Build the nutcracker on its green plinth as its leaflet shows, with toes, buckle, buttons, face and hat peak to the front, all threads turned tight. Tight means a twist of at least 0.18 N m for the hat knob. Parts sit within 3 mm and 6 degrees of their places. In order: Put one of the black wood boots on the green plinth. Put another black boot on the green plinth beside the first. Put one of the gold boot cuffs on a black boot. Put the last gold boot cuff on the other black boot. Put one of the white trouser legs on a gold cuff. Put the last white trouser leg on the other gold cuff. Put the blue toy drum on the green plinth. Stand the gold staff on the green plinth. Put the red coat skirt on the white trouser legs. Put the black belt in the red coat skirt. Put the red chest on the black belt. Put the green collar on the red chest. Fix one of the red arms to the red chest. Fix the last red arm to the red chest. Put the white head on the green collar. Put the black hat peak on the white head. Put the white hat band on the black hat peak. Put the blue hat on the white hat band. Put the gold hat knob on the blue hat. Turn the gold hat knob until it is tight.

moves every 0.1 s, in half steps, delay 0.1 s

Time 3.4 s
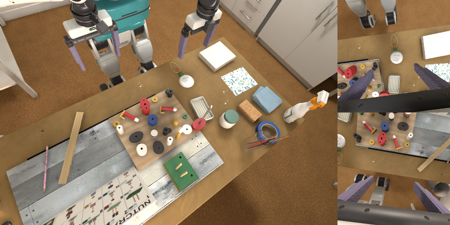C564 R450644368500600500418500443128e376588365 L541648394500600500582500557128e570597461

hold
R500494500 L500494500
R500480500e500482500 L500480500e500482500
R500464500e500464500 L500464500e500464500
R500454500e500456500 L500454500e500454500
R500452500e500456500 L500452500e498454500
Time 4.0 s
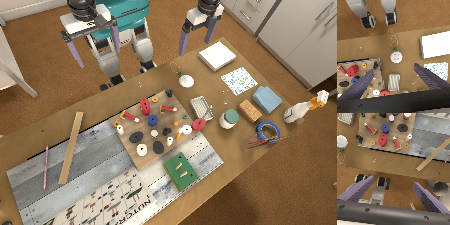C564 R450638368500600500418500443128e376584365 L541642394500600500582500557128e569593461

R500456500e500458500 L500454500e500458500
R500464500e500460500 L500464500e500462500
R500478500e498470500 L500480500e502472500
hold
hold
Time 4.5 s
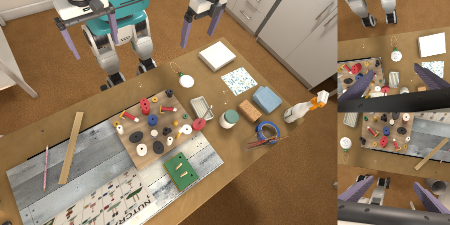C564 R450629368500600500418500443128e376573365 L541633393500600500582500557128e569582461

hold
hold
hold
L500498500 B500500498
B502500492
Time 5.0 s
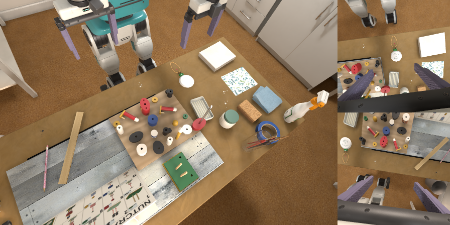C564 R450629368500600500418500443128e376573365 L541633393500600500582500557128e570582461

B503500482
B505500473
R498500500 B507500464
L498500498 B509500456
B510499448
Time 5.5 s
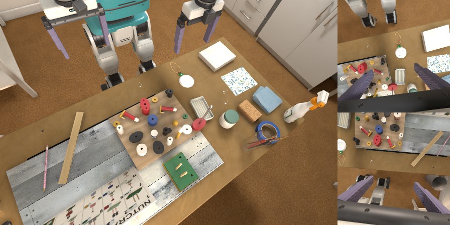C564 R441629366500600500413500451128e369573369 L534633383500600500587500549128e569582450

R498500500 B511499441
L498500500 B512499435
B513499430
B514499425
B514499422
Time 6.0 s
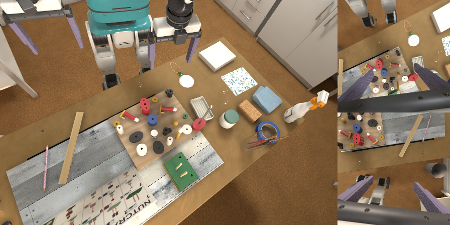C564 R417629365500600500404500473128e348573385 L511633359500600500596500527128e562582417

B514499420
B515499419
B515499419
B515499421
B514499423
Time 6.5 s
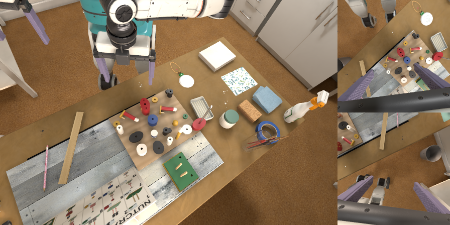C564 R388629372500600500400500503128e329573412 L476633338500600500600500497128e542582379

R500500502 B514499426
B513499430
B512499436
R500500500 B511500442
B509500449
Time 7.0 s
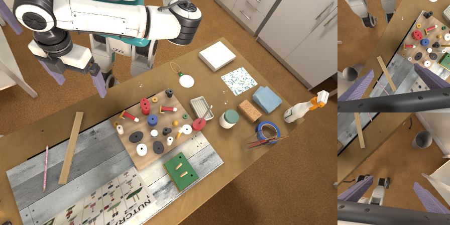C564 R366629385500600500404500529128e319573440 L442633330500600500596500471128e515582350

B508500457
B507499465
R500500498 L502500500 B505500474
B503500483
R502500498 L504500499 B501500492
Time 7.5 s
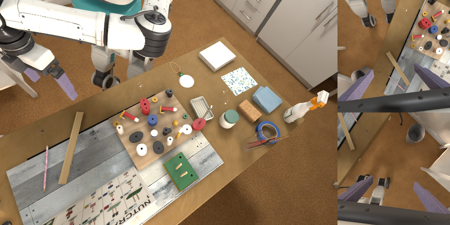C564 R356629394500600500409500542128e316573457 L423633329500600500591500458128e497582338

hold
L500500500
hold
hold
R517504496501510494460 L521506497500498500460
R538508491504522488460 L545512494500494500460
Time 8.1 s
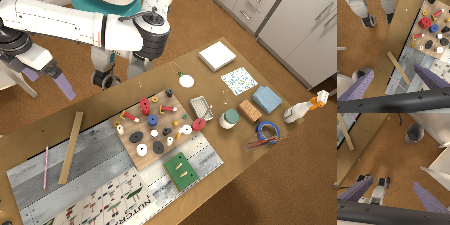C564 R356629395500600500410500543128e317573458 L423633329500600500590500457128e496582337

R556512492507536483460 L574522490500490500460
R568512494509546479500 L597530488500486500500
R571510496512554475460 L609536487502482500460
R571504498514556474460e504498486 L613540488502480498460
R567502500518556474465e503496490 L613546488500478498461
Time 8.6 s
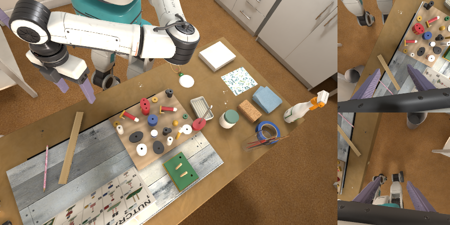C564 R370632393517599504432509572075e317573453 L444640326499600500594501467077e517587338

R563500499520556477500 L613548488500476498500
R561498497523556479500 L613550488502474498500
R559494496525556479500 L609552485500474500500
R555492496527556480500 L609554485500474500500
R551490495527554480500 L607556487500476498500
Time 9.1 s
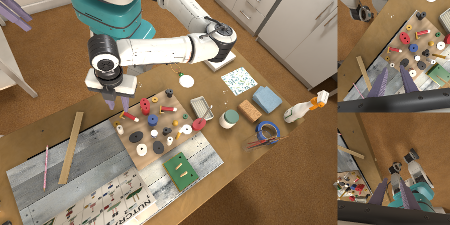C564 R388632393540591508480501598040e318573449 L474653323499600500599501489038e544594350

R550488493529552480500e503496494 L605560489500476498500
R548488491533552481500e503494494 L603564489500476500500
R544486488533552483500e503496494 L601566488500478500500
R542486488535552483500e500498498 L593570489500482498500
R540486486537550483500 L574566490500486498500
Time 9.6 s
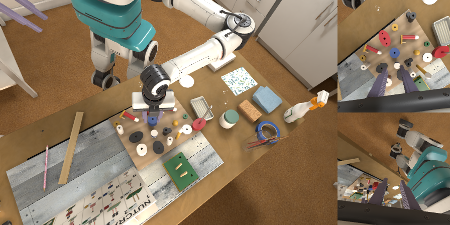C564 R401629390559580508527471592040e319572447 L503670320499600500599501512038e561597367

R537486483537548483500 L556560492500488500500
R533486483539548483500 L535548495498492500500
R531484482539548483500 L518536499498496500500
R529484478541548484500 L506518499
R526484475540546486500
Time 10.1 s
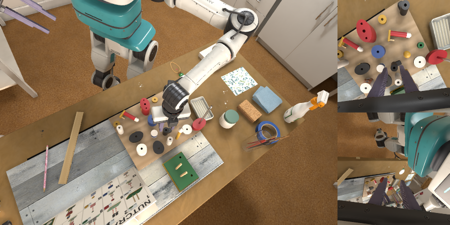C564 R411625386573568504555437555040e319572445 L516685318500600500598500521038e565597372

R522486475540546486500e504488499 L498500500
R522486473543546484500e505488497
R518488472543544482500e505492495
R514490470543544484500e505494495
R513490467545542484500e505492493
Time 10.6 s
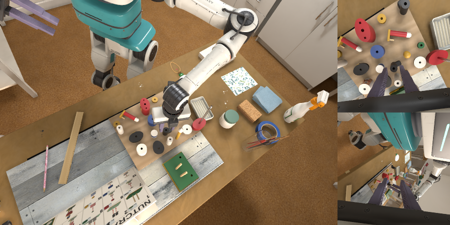C564 R417621379582556495557418500040e321569444 L516686318500600500598500521038e565597372

R512490469545542482500 L500500500500498500500
R509492467545542482500
R505494466545542482500
R503496464545540482500
R501496464545540482500
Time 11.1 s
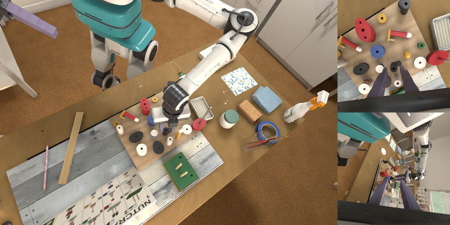C564 R420619370586547483532423445040e322568442 L516686318500600500598500522038e565597372

R499498464545540480500
R495500463545540480500
R493504463545540480500
R493506463545540480500
R491508462546540478500
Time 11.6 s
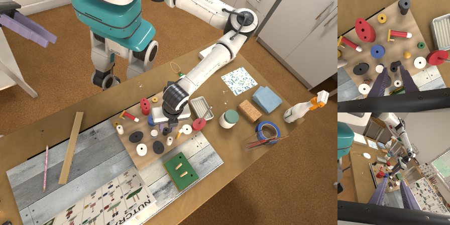C564 R420618360586542470493452412040e323566440 L516686318500600500598500522038e565597372

R487508464544538478500
R488510468537534481500
R492510473531528484500
R495508477524520489500
R496506483515514492500
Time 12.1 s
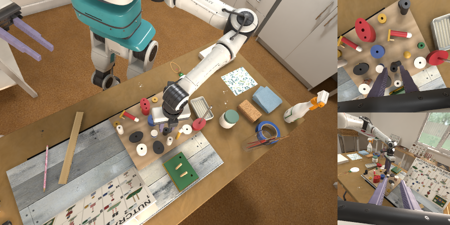C564 R417621351581540458457492410040e325564437 L516686318500600500598500522038e565597372

R501504492
R502502498502502498500
R500500500
hold
L500502500
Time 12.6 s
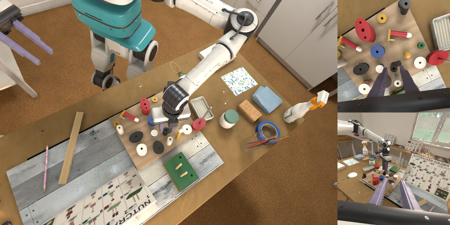C564 R417622348580540456451501413040e326564436 L516686318500600500598500522038e565597372

L500520498500498500500
L500538498500494500500
L500542498
L500534500500498500462
L500520500
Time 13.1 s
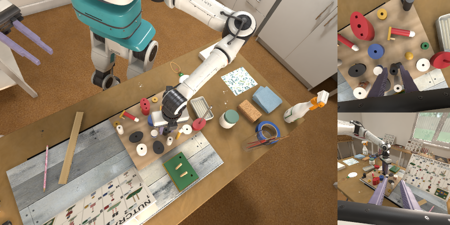C564 R417622348580540456451500413040e326564436 L516693318500600500597500525038e564599370

hold
hold
hold
hold
L500494500
L500474500
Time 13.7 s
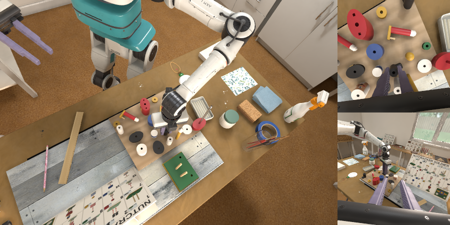C564 R417622348580540456451500413040e326564436 L516695318500600500597500525024e563599370

L500448500
L501416496500498500500
L504388488
L507376479500496498500
L511378465502496498500
